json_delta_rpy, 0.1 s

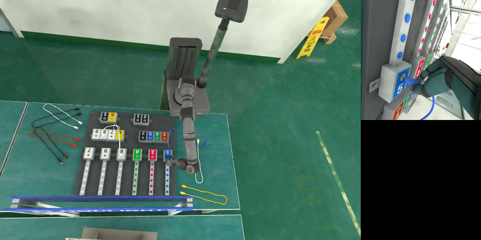R 475 -152 71, -81 -10 -58, 21 -97 -12, 2, tips 14 29 105, 13 50 106, 6 37 53. Base. Camera 863 -326 1366, -44 20 -88, 14 98 15

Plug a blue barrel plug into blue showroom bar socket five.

{"arm": {"position": {"x": -0.3, "y": 0.4, "z": -0.8}, "rotation": {"roll": 0.2, "pitch": -0.1, "yaw": 1.5}, "grip": 0.00}}
